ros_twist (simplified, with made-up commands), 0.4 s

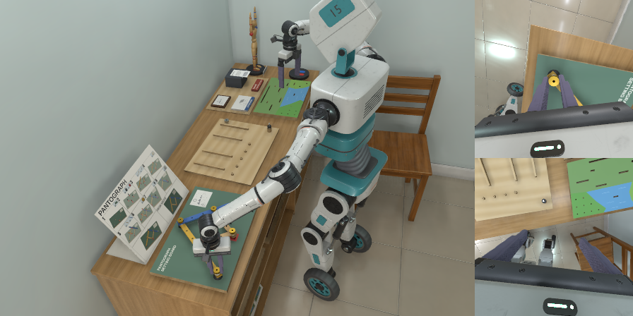R 417 -143 332, 0 0 -100, 0 -100 0, 128. L 136 771 65, 0 0 -100, 76 65 0, 25. Base. Camera -528 1308 1344, 51 -55 -66, -77 -63 -8

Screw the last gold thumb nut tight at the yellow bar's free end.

right_twist: {linear: {x: 0.000, y: 0.000, z: 0.000}, angular: {x: 0.00, y: 0.00, z: 0.00}}
right_gripper: {position: 0.128}
left_twist: {linear: {x: -0.001, y: -0.001, z: 0.000}, angular: {x: 0.00, y: 0.00, z: -2.24}}
left_gripper: {position: 0.017}
cmd_vel: {linear: {x: 0.000, y: 0.000}, angular: {z: 0.000}}
